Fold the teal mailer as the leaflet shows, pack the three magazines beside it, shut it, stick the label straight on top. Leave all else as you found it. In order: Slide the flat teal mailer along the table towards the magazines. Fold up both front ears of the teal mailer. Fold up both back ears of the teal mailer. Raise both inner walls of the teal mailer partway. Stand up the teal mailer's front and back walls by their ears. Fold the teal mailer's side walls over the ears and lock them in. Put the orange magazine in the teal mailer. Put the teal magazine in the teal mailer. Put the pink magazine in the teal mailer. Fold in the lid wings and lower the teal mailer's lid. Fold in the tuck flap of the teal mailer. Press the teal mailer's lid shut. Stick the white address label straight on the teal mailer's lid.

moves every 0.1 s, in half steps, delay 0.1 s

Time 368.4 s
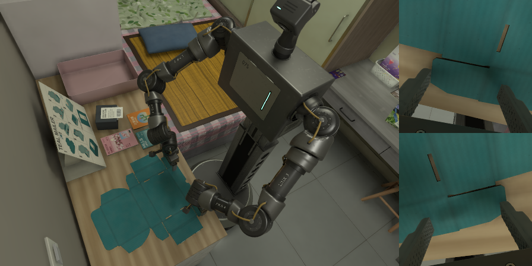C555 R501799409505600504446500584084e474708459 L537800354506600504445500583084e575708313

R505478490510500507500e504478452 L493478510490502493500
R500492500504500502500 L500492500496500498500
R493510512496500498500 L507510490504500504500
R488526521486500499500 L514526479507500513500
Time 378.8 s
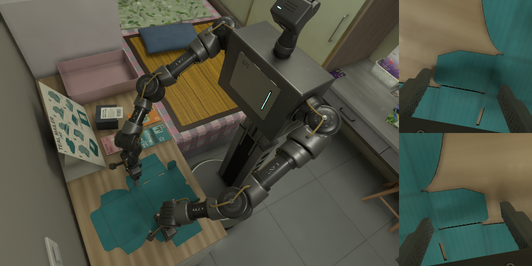C555 R456801385496599491444505582084e475697440 L498801324490599500444495583084e556698322

L499500492500502500500
L497500486
L497498488500502500500
hold
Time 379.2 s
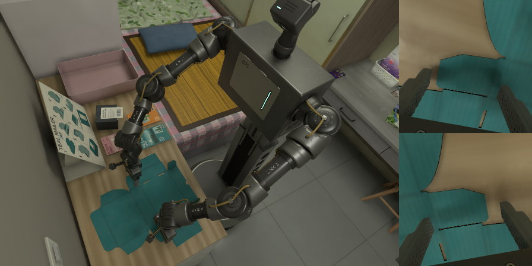C555 R456801385496599491444505582084e475697440 L497801322490599500445495583084e555697322

L500500500
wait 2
R505512492500502500500 L498510504
R507520485500504500500 L498518506
R509520483500504500500 L495518508
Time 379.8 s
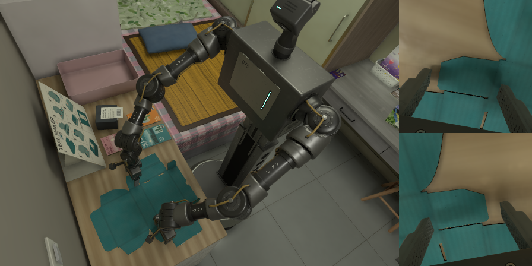C555 R456801385496599491444505583084e476697439 L497801322490599500445495584084e555698323

R507510486 L493510508
R507504486 L491504513
R509502485 L491504517
L491502513
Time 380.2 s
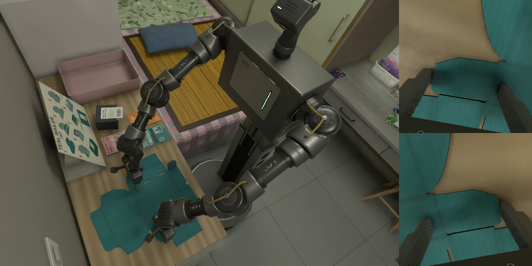C555 R458804382495599491446505584085e480699434 L496804323490600499445495584085e553699327

R505498490 L493500512502502502500
R505494492 L493496512
R507488490 L495490510
R507484490500500500500 L493482512500500500500
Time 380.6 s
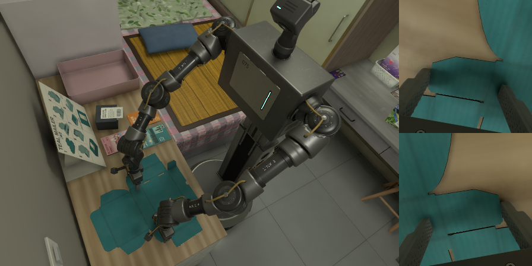C555 R458804382495600492446503584086e481699434 L496804324491600498446497584085e552699327

R507480488504500504500 L493478512494500498500
R509476487508500507500 L491476515492500495500
R511476485510500505500 L491478517490500493500
R513476481512500505500 L489476519488500493500
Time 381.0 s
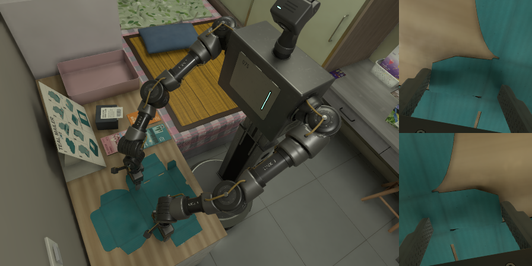C555 R458800381491600496446498584086e480697432 L496800324493600493445502584085e551697327

R511478481510500505500 L487478519490500493500
R507492490502500502500 L493492512500500500500
R498510504490500495500 L502510498510500507500
R491528515483500489500 L509526487519502511500
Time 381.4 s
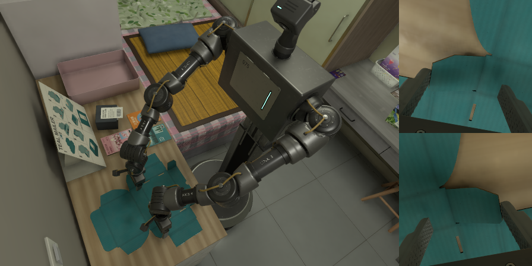C555 R459796380487599504446489584085e484695426 L494796326498599486445511583085e547695331

R487532519477500486500e459516565 L511532481523502514500
R491528513477498488500e465512564 L509528485521502516500
R497518508477498490500 L506520494517500515500
R506508494482500495500 L497506508511500513500
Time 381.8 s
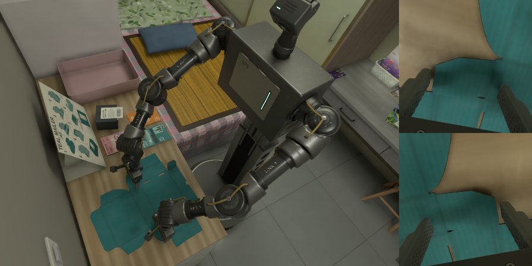C555 R457802383495599491446505584084e477697437 L496802323490599499446495584084e555698323

R509498489488500499500 L493498514507500511500e515498483
R507484486492500499500 L491484513505500508500
R505470490492500495500 L493470510508500507500
R509460485488498493500 L491460515512502507500
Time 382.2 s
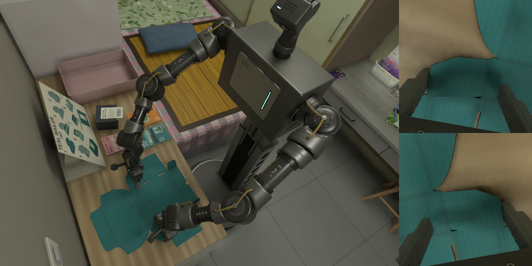C555 R458802382497598482446514583085e474698443 L496801324482598505447486583084e559698318

R511460483488498493500 L491460517512502507500
R509474489492500495500 L493474514508502505500
R504488494496500498500
hold
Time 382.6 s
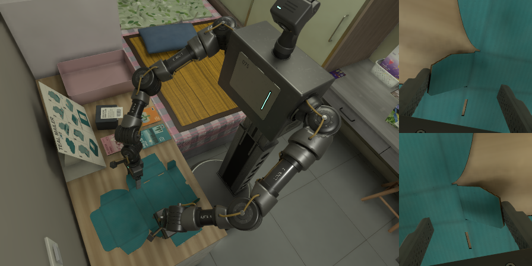C555 R460794379501597475446521581084e470696448 L494794327478597511448479583084e562696313

hold
hold
R507486488494500496500 L493486514506500502500
R516472477490500493484 L484472527510500507484
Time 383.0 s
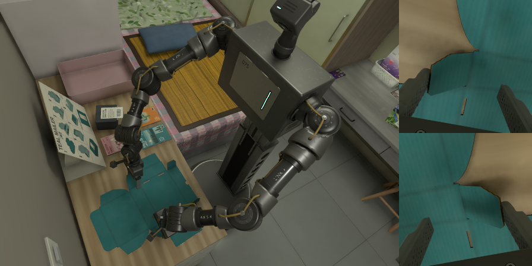C555 R460794379502597475446522581085e470696449 L494794327478597512448478583084e562696313

R520468469486498493500 L479466533511500511500
R523474468486498495466 L479474533511500511466
R521488467486500495500 L482488531511500509500
R518502469486500493476 L482504531511502509470
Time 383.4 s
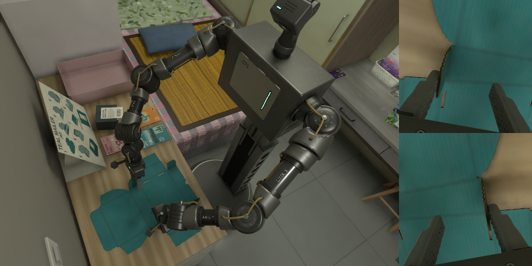C555 R464788373506594466447532578051e469695450 L490788333471594519450468581055e564695311

R516518473486498493500 L482518529513502509500
R514528475486498493500 L484528525513502509500
R516536475 L486534525
R516536475 L486536523
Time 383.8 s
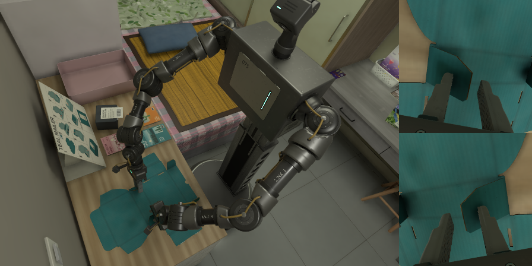C555 R468792367511590458448541575032e471699450 L486792339466590527453459578033e564699314

R514536479 L487536519
R509532487 L491534513
R504524494 L495524508
hold
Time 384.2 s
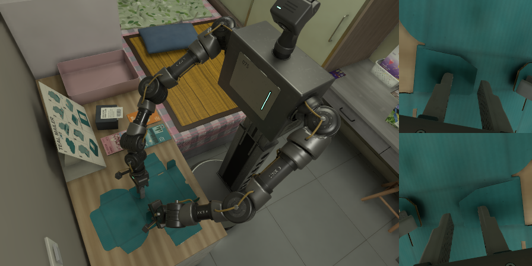C555 R470799363511590458448542574032e477703443 L484799342466590528453458578033e560703321

R498480504e483486513 L502482496
R493454510e464472527 L507454490500500498500e513472459
R487438517510502505500 L509436481493498491500e503454454
R486438525521502508500 L514436477483498485500
